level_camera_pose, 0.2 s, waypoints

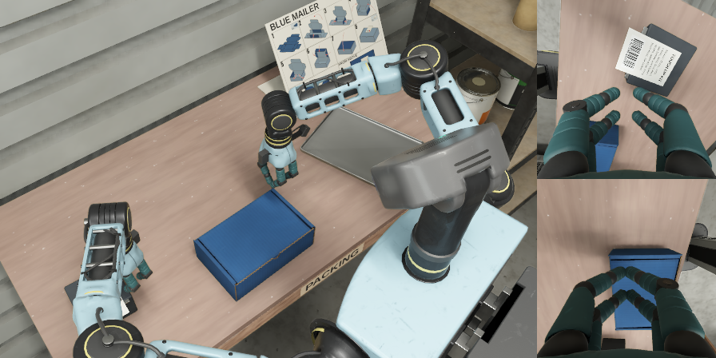R 23 1021 833, 0 100 0, 64 -1 -77, 0, tips 18 -8 131, 19 5 131, -19 6 131, -19 -6 131. L -298 1031 569, -6 100 4, -82 -7 57, 16, tips 19 16 131, 19 -16 131, -19 -17 131, -19 16 131. Base. Camera 1193, 0 78 63, 100 0 0
R506755458500600500564499423000t500500500i500500500m500500500r500500500 L425758392494600504418493557016t500500500i500500500m500500500r500500500 B500500500

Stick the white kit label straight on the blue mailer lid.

R506755459501600500565500424000t500502499i500496498m500496498r500504498 Lt500500499i500499500r500501501
